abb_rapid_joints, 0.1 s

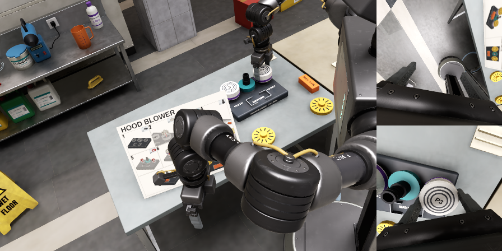R joints 98 69 -115 117 -74 -5 160, 399 -456 91, 0 0 -100, -41 -91 0, 84. L joints -42 137 48 110 -73 29 148, 480 365 319, 0 0 -100, 0 -100 0, 110. Torso joints 810. Base. Camera 266 792 1100, 29 -64 -71, -96 -22 -19
T_ROB_R: MoveAbsJ [98.2,69.0,-114.7,116.8,-73.5,-5.2,160.4], vmax, fine, tool0;
T_ROB_R: g_MoveTo 83.9;
T_ROB_L: MoveAbsJ [-42.0,136.7,47.8,109.8,-73.3,29.0,148.1], vmax, fine, tool0;
T_ROB_L: g_MoveTo 110.0;
Set_torso [810.0];
Set_base [0.0,0.0,0.0];

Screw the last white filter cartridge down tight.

T_ROB_R: MoveAbsJ [98.0,68.7,-114.5,116.3,-73.7,-4.6,162.6], vmax, fine, tool0;
T_ROB_R: g_MoveTo 74.1;
Set_base [0.2,0.0,0.0];
